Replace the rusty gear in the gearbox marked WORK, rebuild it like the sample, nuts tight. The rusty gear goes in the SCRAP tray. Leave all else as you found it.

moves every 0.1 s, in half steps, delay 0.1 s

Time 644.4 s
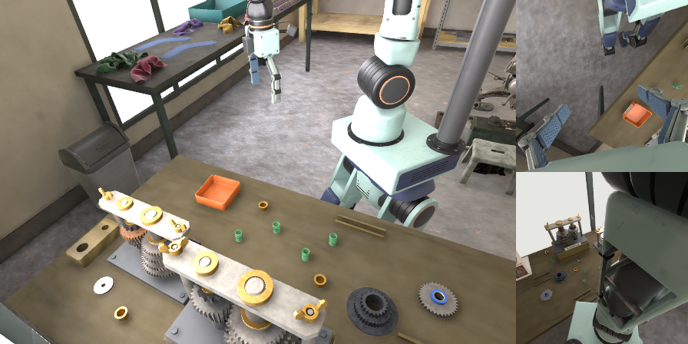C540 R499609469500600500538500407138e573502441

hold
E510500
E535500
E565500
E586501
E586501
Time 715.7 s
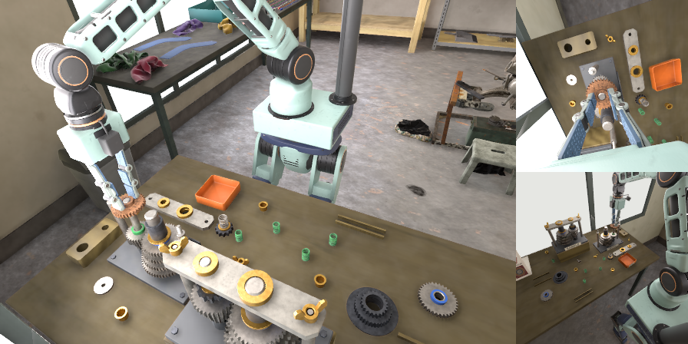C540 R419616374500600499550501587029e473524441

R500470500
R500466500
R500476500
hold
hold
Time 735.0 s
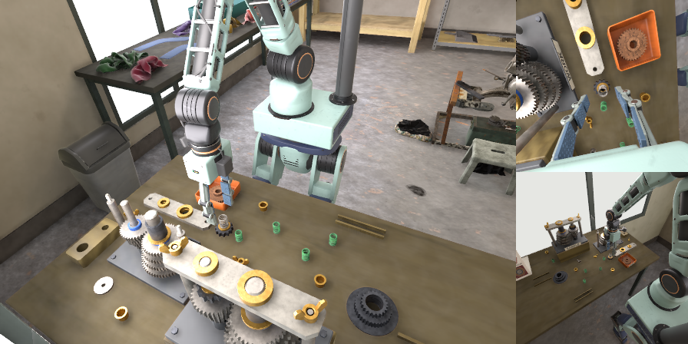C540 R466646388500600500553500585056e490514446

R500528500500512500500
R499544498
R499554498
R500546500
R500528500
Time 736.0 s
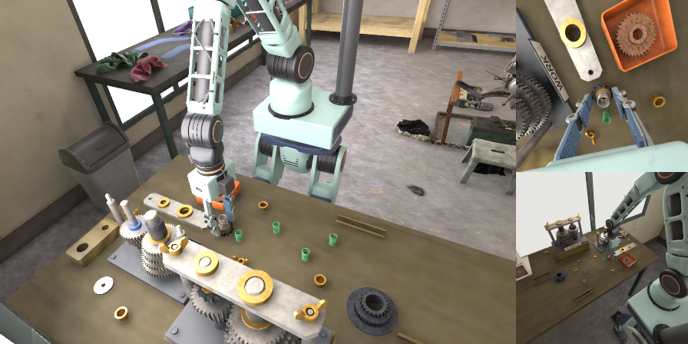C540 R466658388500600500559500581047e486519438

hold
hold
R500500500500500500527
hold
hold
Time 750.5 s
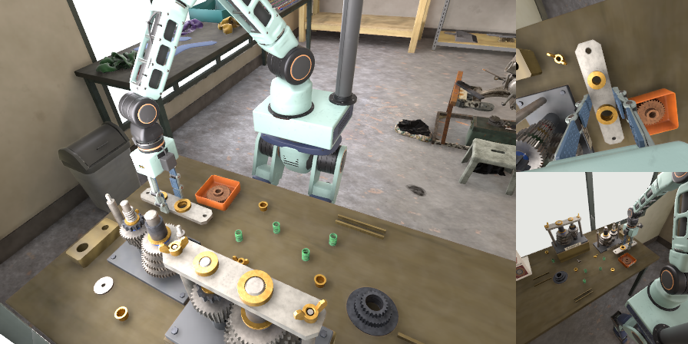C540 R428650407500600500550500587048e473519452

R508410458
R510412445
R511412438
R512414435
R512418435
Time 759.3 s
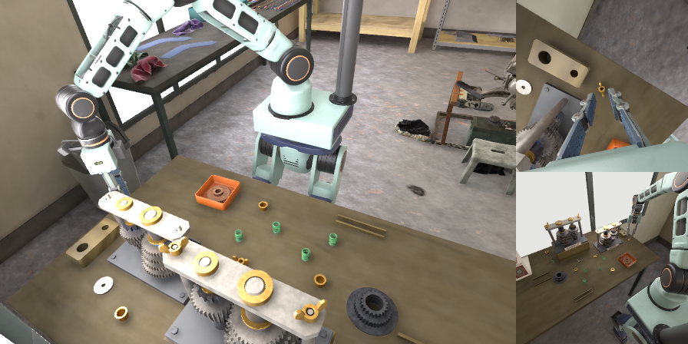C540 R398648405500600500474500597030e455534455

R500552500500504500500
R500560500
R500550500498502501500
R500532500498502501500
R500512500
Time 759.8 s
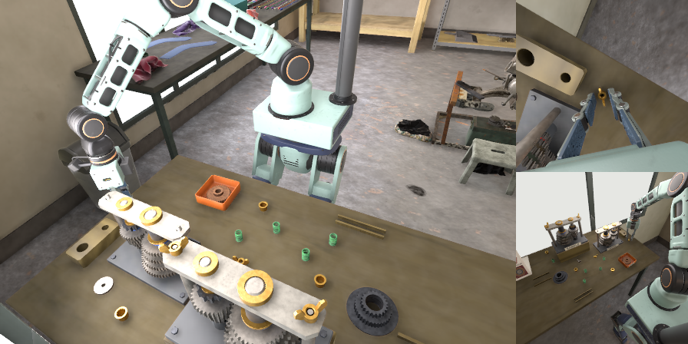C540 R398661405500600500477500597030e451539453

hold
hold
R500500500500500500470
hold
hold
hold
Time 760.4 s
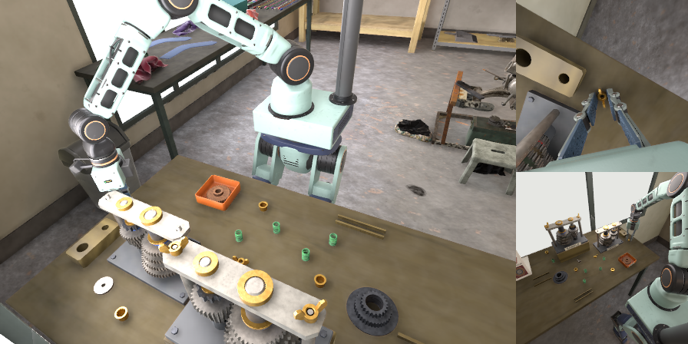C540 R398662405500600500477500597018e451539453

hold
hold
hold
hold
R500484500
R500464500
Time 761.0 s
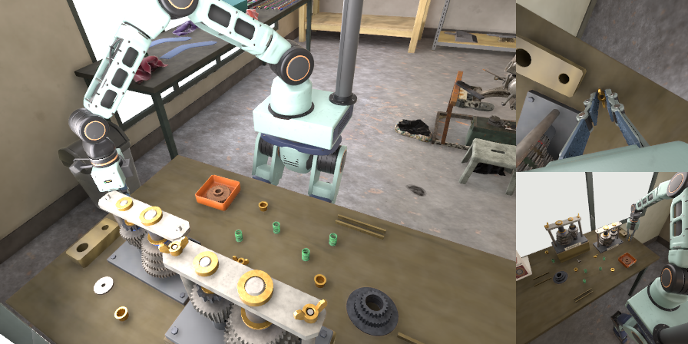C540 R398661405500600500477500597017e451539453

R502436499500502500500
R502416495500506500500
R504400487502512499500
R507394478502516499500
R510394472500522500500
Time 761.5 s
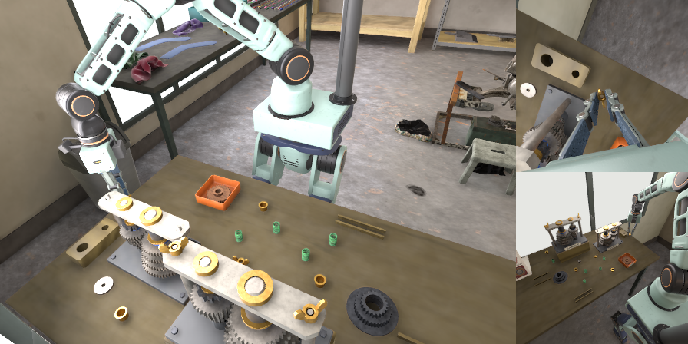C540 R399640403500600500483500599017e459529455

R510396468499526498500
R510404466501528497500
R510418468502528499500
R511446469500526500500
R510472470500524500500
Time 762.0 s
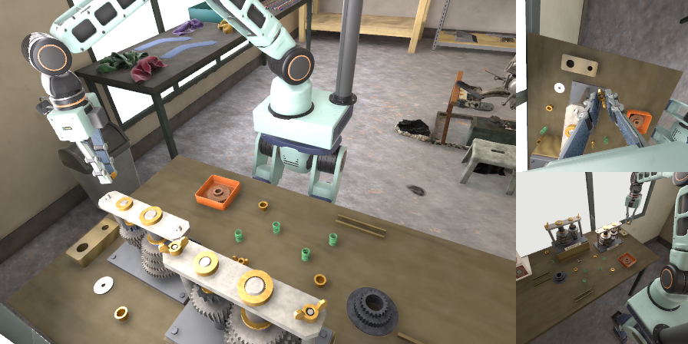C540 R402615395500600500508500600017e465525452

R508490467500528500500
R512494458500534500500
R515496454500538500500
R516496456500538500500
R513498464500530500500
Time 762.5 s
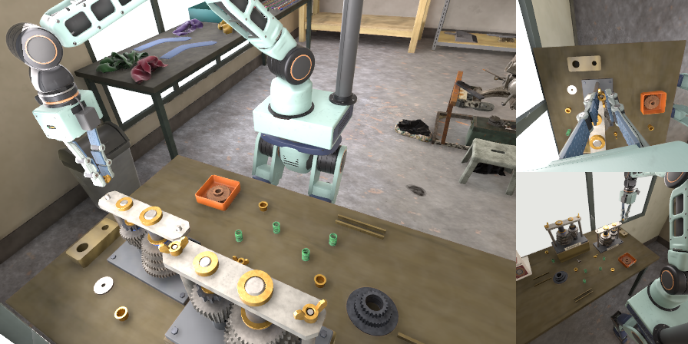C540 R405612384500600500537500593017e466528445

R509498473500522500500
R503498485498512501500
hold
hold
R501512502
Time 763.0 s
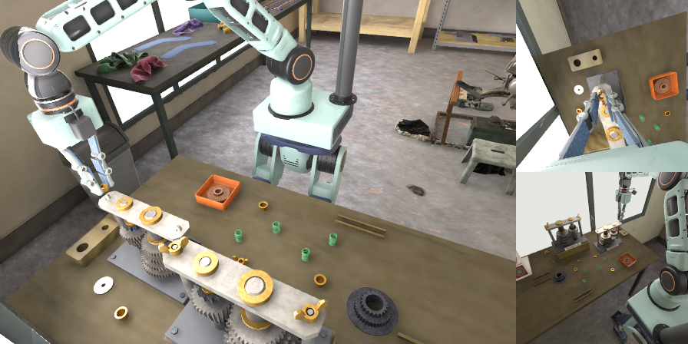C540 R406611379500600500550500587017e467528442

R500524500
R498528501
R498522501
R501512502
hold
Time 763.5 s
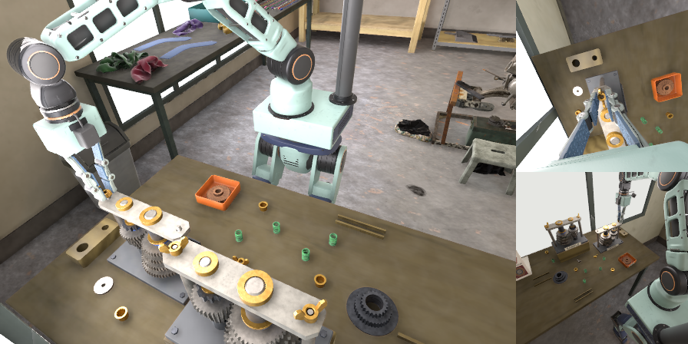C540 R406616380500600500550500587017e466529442

hold
R500504500500540500500
R500504500499582498500
R500504500499598498500
R500504500500598500500
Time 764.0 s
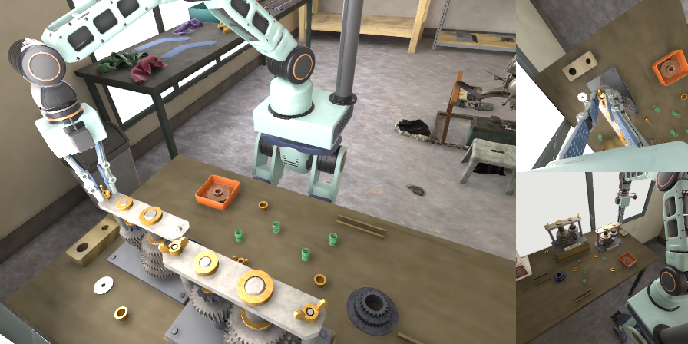C540 R406616380500600499584500555017e468529440

R502504499502598499500
R500504500502598499500
R500504500500598500500
R500504500500598500500
R500504500501598497500
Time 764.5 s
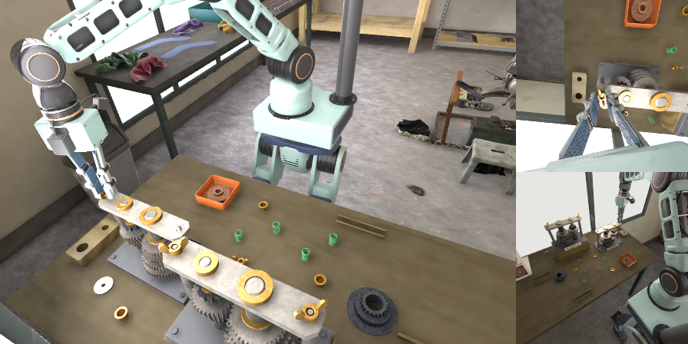C540 R406616380500600500595500468017e472529436

R500504500499598498500
R500504500500598500500
R500504500500598500500
R500504500499598498500
R500504500501598497500
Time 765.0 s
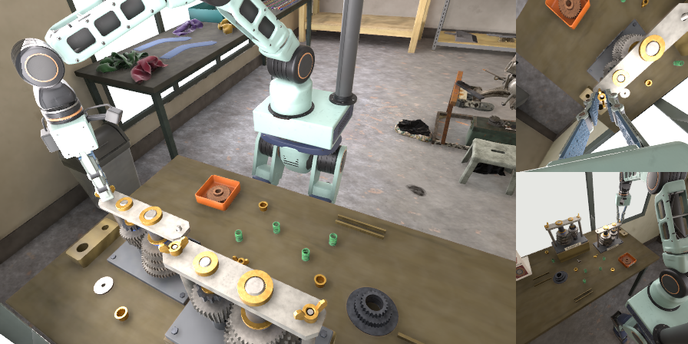C540 R406617380500600500533500406017e475529432

R500504500502598499500
R500504500500592500500
R500500500500556500500
R500496500500520500500
R500494500500504500500
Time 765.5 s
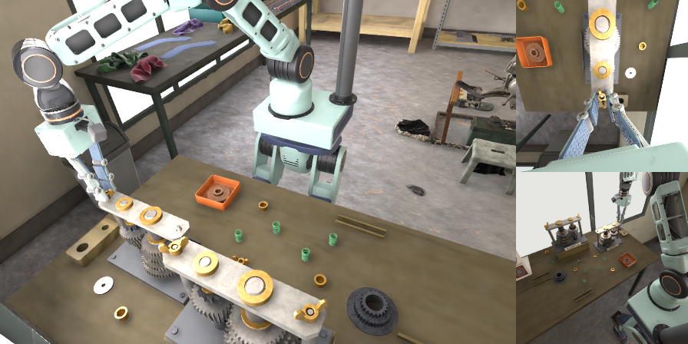C540 R406617380500600500473500404017e477530430

hold
hold
R500494500500500500510
R500494500500500500509
hold
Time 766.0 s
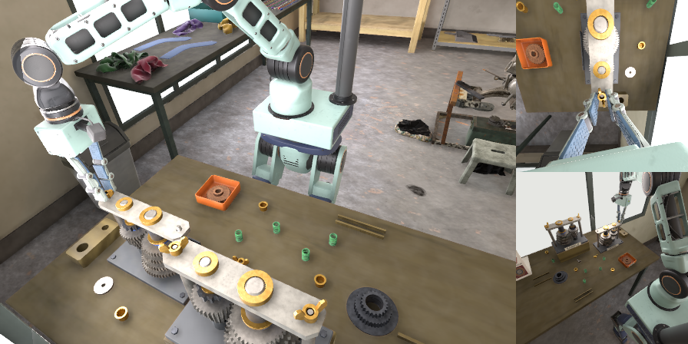C540 R406615379500600500473500404027e477530430

hold
R500494500
R501480502
R502474508500500500474
R507480519
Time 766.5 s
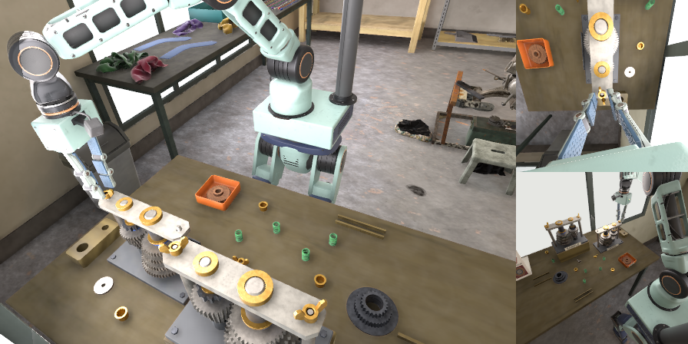C540 R407612380500600500473500404020e478529431

R510490529
R512498532
R510510524
R505522509
R510522493500492500500
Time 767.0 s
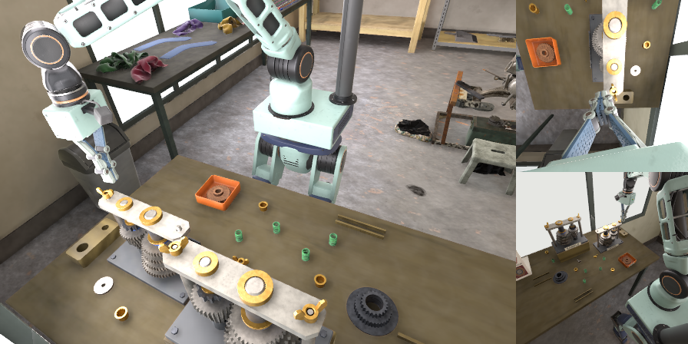C540 R409613386500600500473500404000e480524434

R525512478500478500500
R529500465500468500500
R517498453500466500500
R494502449500466500500
R475502452500466500500
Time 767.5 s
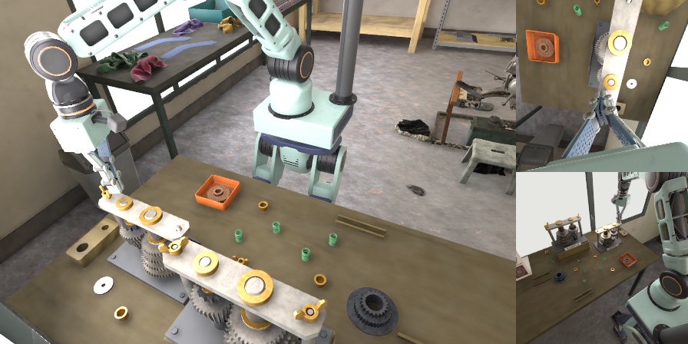C540 R413614376500600500499500400000e480527431

R458502470500466500500
R445502490500464500500
R447500511498464501500
R457500531498466501500
R472498546498466501500
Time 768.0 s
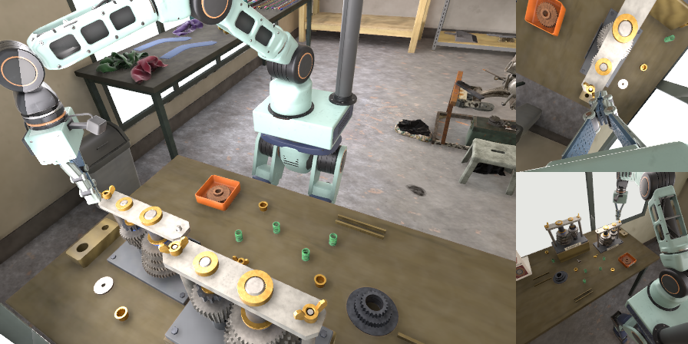C540 R401615375500600500532500405000e470535429

R489500553500466500500
R512500550500466500500
R536500540500464500500
R549500525501464502500
R553500507503466501500
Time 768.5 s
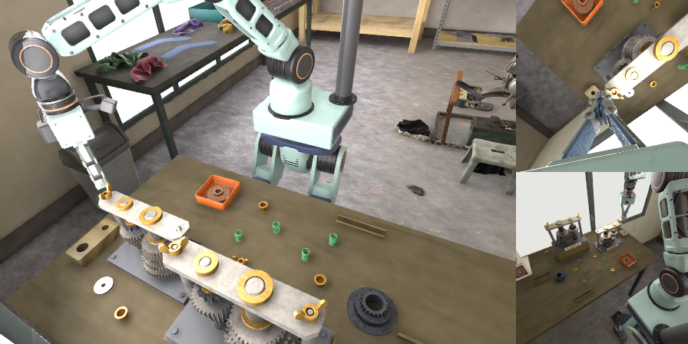C540 R405615387500600499561500421000e475525438

R549500482502466499500
R539500462501466497500
R523500452501466497500
R500502448500466500500
R480502452500466500500
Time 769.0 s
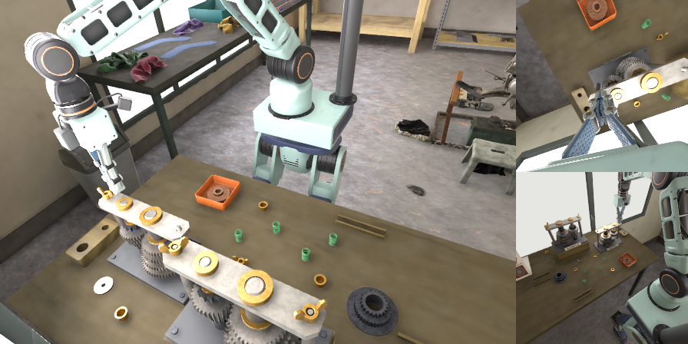C540 R413615378500600500583500444000e476526435

R462502461500464500500
R451502483500464500500
R445502506498466501500
R452500525498466501500
R466500542498466501500
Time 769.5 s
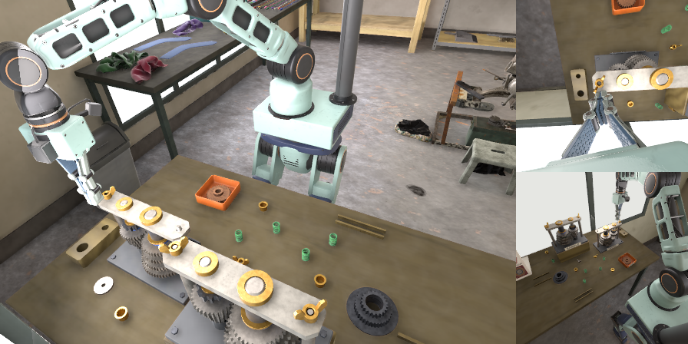C540 R401615375500600500597500475000e467535432

R485500550500466500500
R507498553500466500500
R527500544500466500500
R544500529500466500500
R554500508500464500500
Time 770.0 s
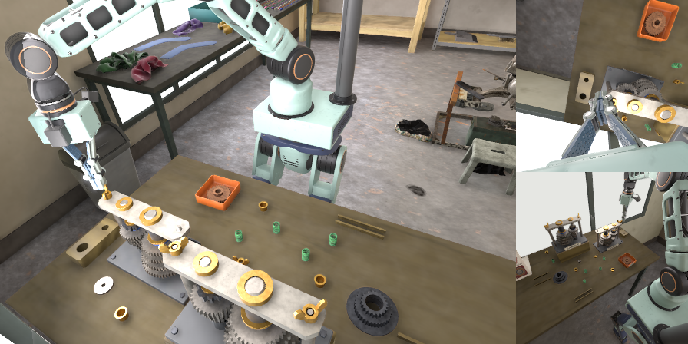C540 R404615386500600499600500507000e470526442

R554500491500464500500
R543500469500466500500
R528500454502466499500
R508500446502466499500
R485502449500466500500
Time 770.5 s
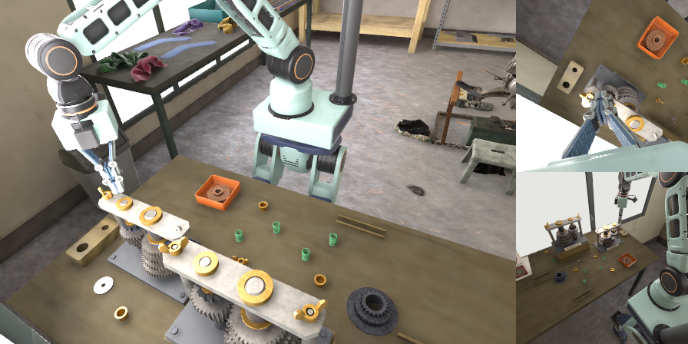C540 R414615378500600500592500539000e473526440

R467502461500466500500
R451502475500466500500
R445500494498464501500
R451502518497466499500
R461500538498466501500
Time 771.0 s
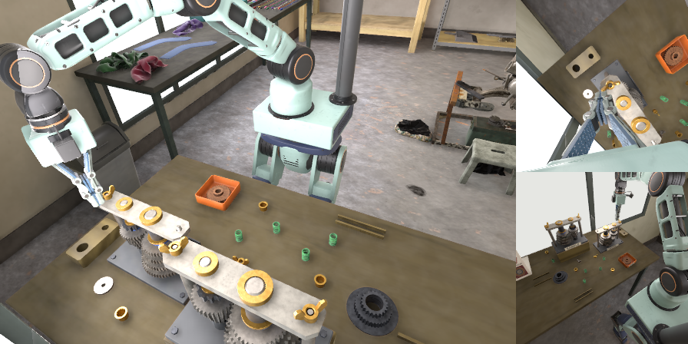C540 R402616374501600500574499567000e463536436

R476500550498466501500
R501500551500466500500
R523498549500466500500
R538500535501464502500
R549500517501466502500
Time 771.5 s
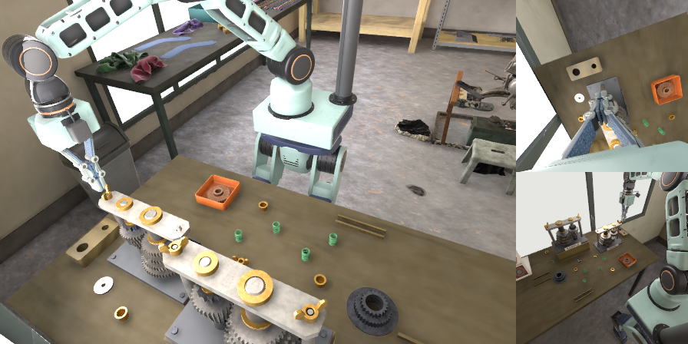C540 R403616386500600500549501587000e466527446

R553500493502466499500
R548500475501464497500
R533500459500464500500
R515500450500466500500
R493500447500466500500
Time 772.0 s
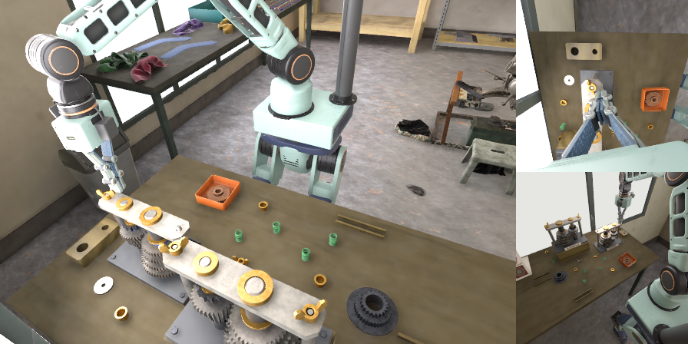C540 R413616379500600500518500598000e469526445

R472502454500466500500
R457502473500466500500
R450502494500466500500
R458492506498466501500
R479478504498464501500
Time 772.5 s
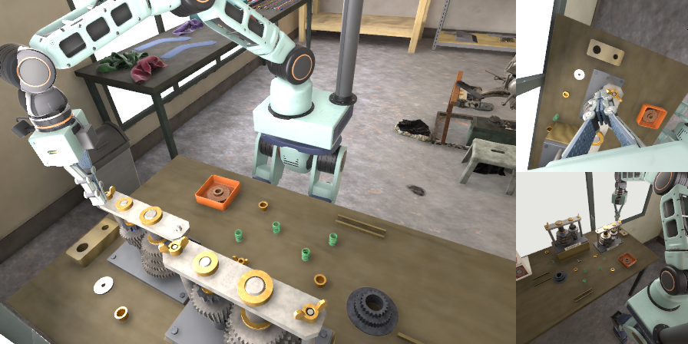C540 R404615373500600500485500599000e461536440

R501472506500466500530
R511482517500466500500
R514492527500466500500
R514496531500466500500
R512500523500474500500
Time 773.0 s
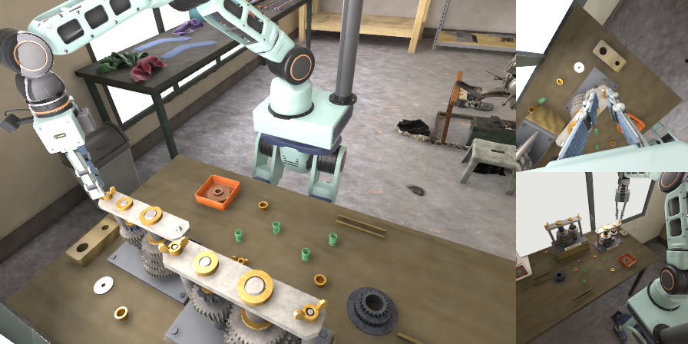C540 R406611378500600500454500589030e462531445

R505500511500488500500
hold
hold
hold
R500516500
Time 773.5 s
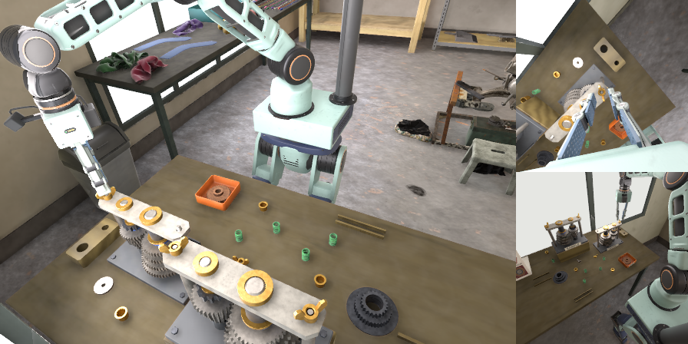C540 R406611380500600500449500586030e462530447

R499530498
R500534500
R500526500
R501516502
hold
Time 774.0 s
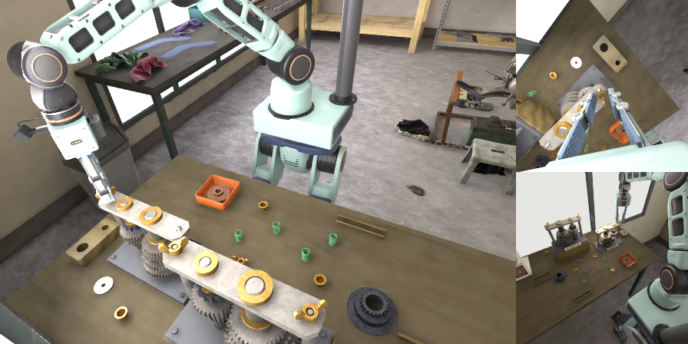C540 R406618380500600500449500586030e461531446

hold
R500498500500498500470
hold
R500500500500500500500
hold
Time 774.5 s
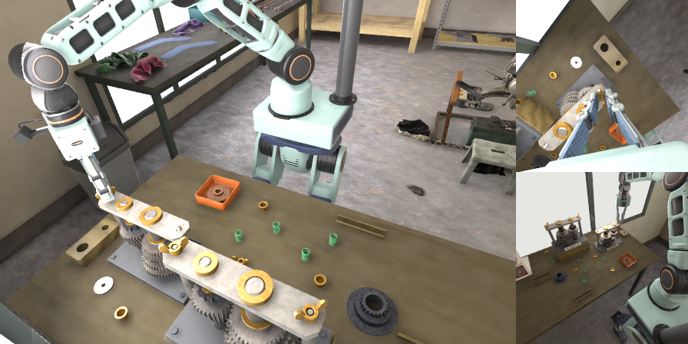C540 R406618380500600500449500586018e461531446

hold
hold
hold
hold
R500500500500544500500
R500500500500588500500
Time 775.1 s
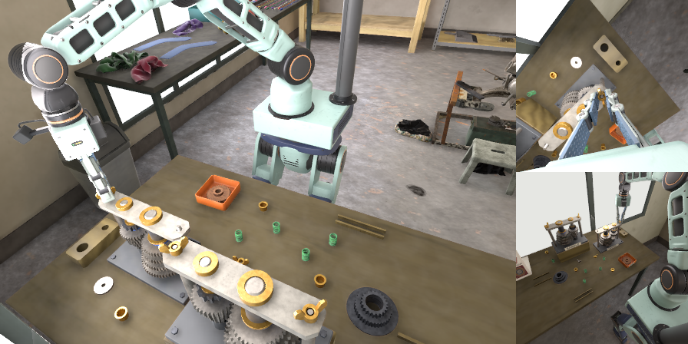C540 R406618380500600500460500592017e462531446

R500500500500606500500
R500500500500606500500
R500500500500606500500
R500500500500604500500
R500500500500604500500
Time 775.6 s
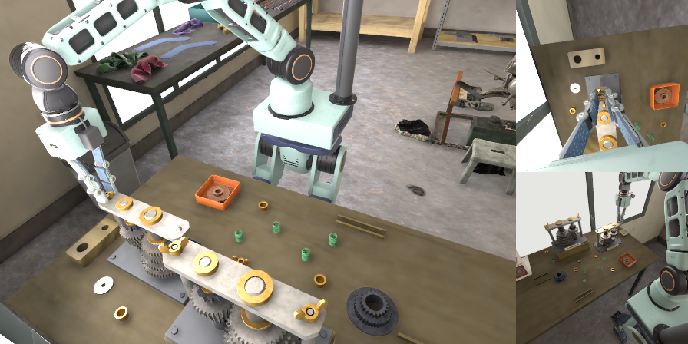C540 R406618379500600500555500584017e466529442

R498500501500604500500
R498500501500606500500
R500500500500600500500
R502500499500564500500
hold
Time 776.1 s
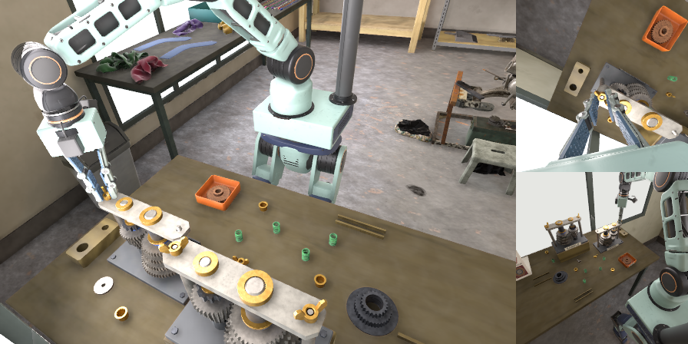C540 R406618380500600500599500516018e470529438

hold
hold
hold
R500500500500504500512
hold
hold
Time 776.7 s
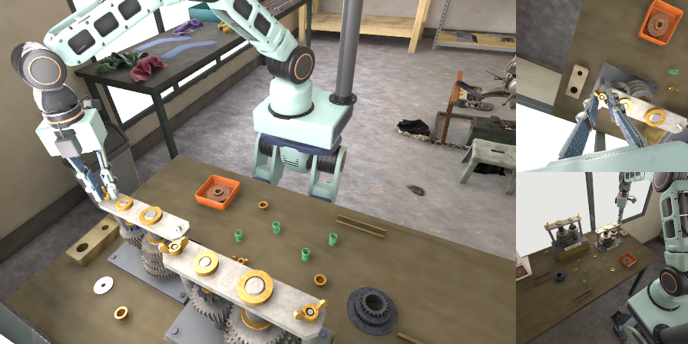C540 R406618380500600500599500514029e470529438

hold
hold
hold
R500486500
R502470499
R505452497500496500500
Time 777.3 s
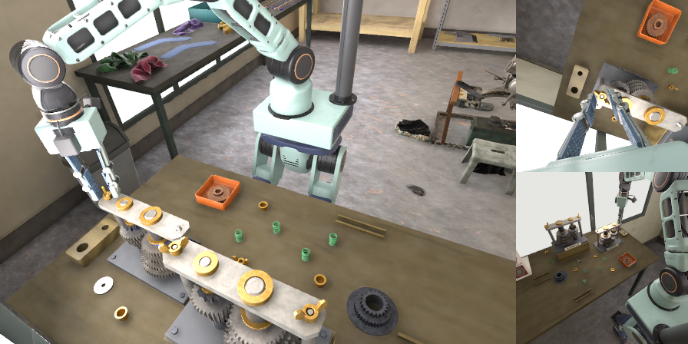C540 R406615380500600500599500513030e470528438

R514444497500492500500
R530458493500486500500
R550478488500478500500
R563496483502470499500
R571506481500466500500
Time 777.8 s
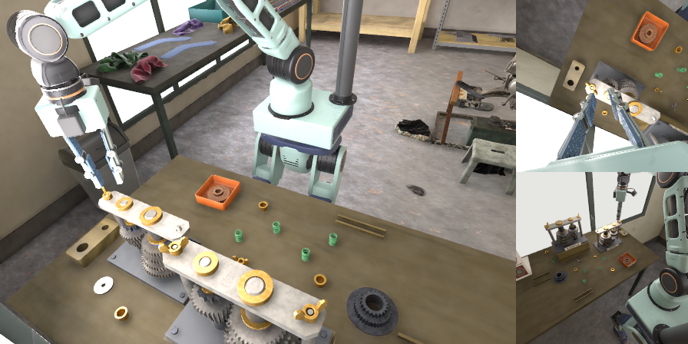C540 R417606377500600500596500530030e476523441

R575512480499464498500
R574510482500464500500
R574510482500466500500
R576510481502466499500
R574512482502464499500
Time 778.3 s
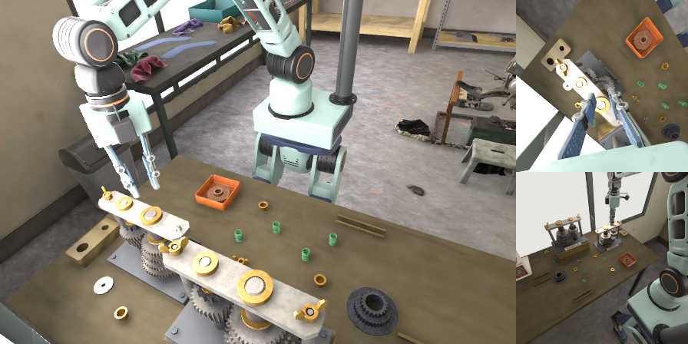C540 R437609372500600500581500559030e484517443

R573512480499464498500
R574510482499466498500
R576512481500466500500
R576520481500464500500
R573532480500466500500
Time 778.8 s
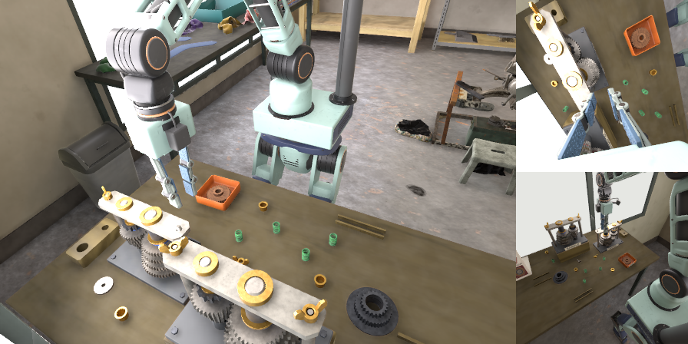C540 R457613367500600500556500583030e491515443

R570552482499468498500
R560572485499472498500
R550588488500476500500
R539596489500480500500e497522459
R536594491499484498500e494526458
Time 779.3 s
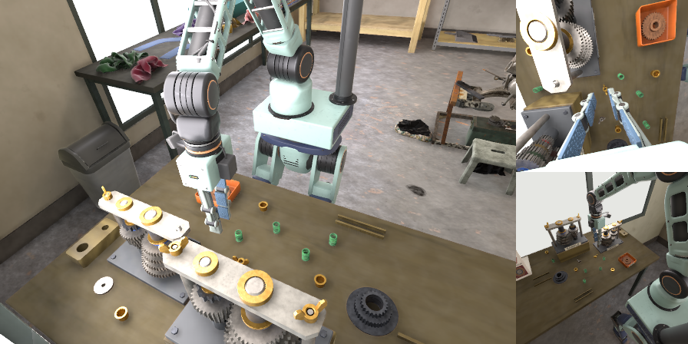C540 R473633363500600500534500594030e491518436

R529586492500486500500
R522560495500490500500
R516538496500494500500
R506516499
hold
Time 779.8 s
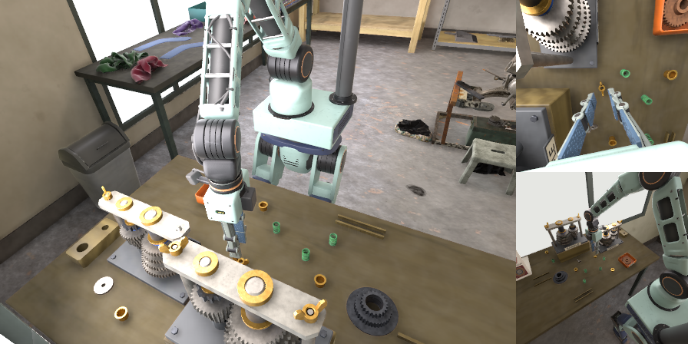C540 R478648361500600501526499597030e490523429

hold
R498514501499506498500
R498532501500510500500
R498552501500512500500
R500560500498512501500
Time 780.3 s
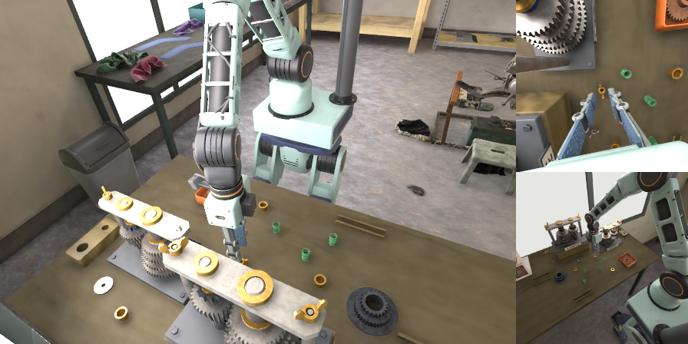C540 R478654361500600500532500595030e489526426

R498550501
R499528498
R500512500
R500504500
R500500500
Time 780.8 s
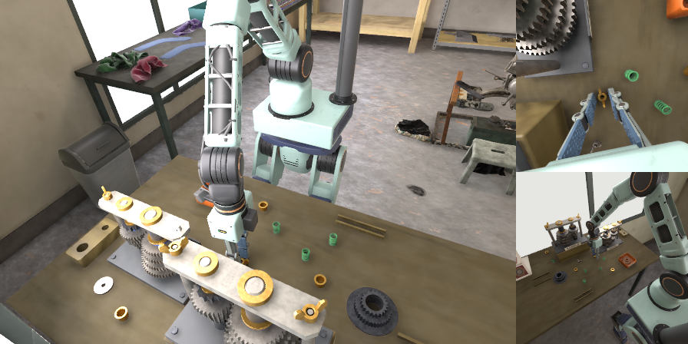C540 R477662361500600500535500594030e488529423

R500500500500500500470
hold
hold
hold
hold
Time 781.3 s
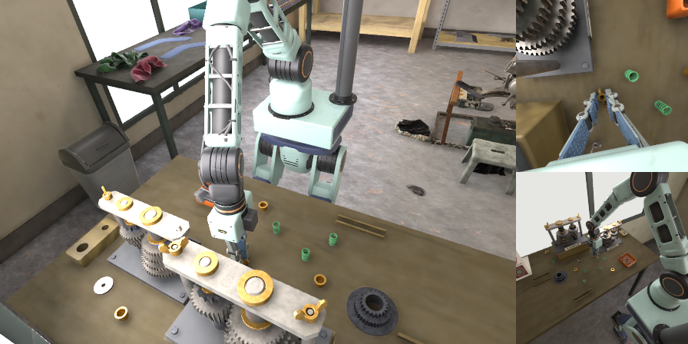C540 R477662361500600500535500594017e488529423

hold
hold
hold
R500484500
R500466500
R497440499
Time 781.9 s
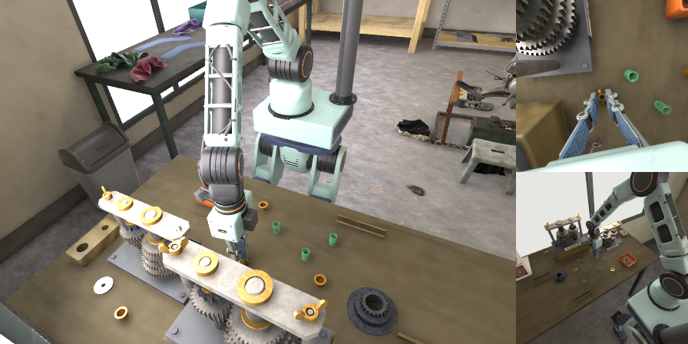C540 R477659361500600500535500594017e489527424

R492418497
R484404495502504499500
R477400494502506499500
R470398490500506500500
R465398489500506500500
